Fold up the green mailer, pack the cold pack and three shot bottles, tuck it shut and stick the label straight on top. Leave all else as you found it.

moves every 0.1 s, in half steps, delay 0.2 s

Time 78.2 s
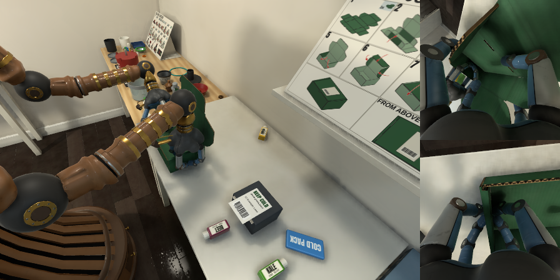C544 R483658381500600499532501595011t500483671i515501670m504514669r487497668e419592299 L457652427539566435464576554074t500546676i592499679m500452679r417505680e343597414

L450488580t500495501i508502499r497491498
L449496553t500486499i510504498r495491497
L457498506t500494499i503501499
L462500473t500500499i498499500r500501500
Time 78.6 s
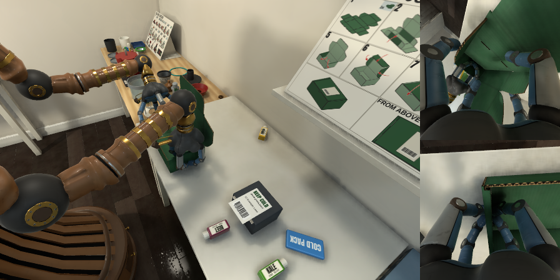C544 R483659381500600499531501595011t500483671i515501670m504513669r487496668e418592299 L450648437539565434467576556084t500556680i594500679m500452679r416500679e343597417

L476500475i496498501r504506502
L493500488t500503500i497499501r506509503
Lr507509502
R500500500500500500500 L500500500500500500500r508507502
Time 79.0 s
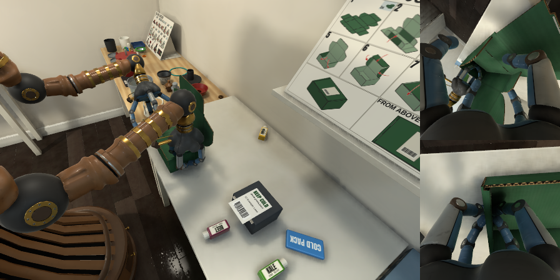C544 R483659381501600499531501595011t500483671i515502670m504514669r487497668e418592299 L443648435539564434467576556079t500551679i597500678m500452679r410498677e337599413

Li499500500r510502501
Lr510495501
Lr507491500
Lr502491499
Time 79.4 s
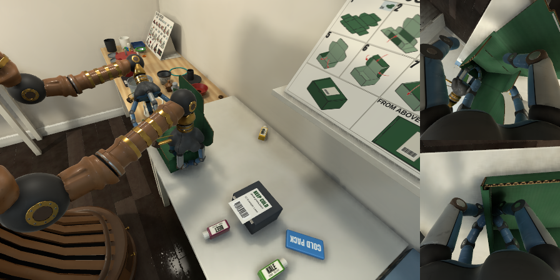C544 R483658381500600499530501595011t500482672i515501670m504514669r487497668e418592299 L443648436539564434467576556081t500552679i595500679m500452679r416506680e337599413

Lr496491497
Lr493492497
Lr491495498
Lr491501499
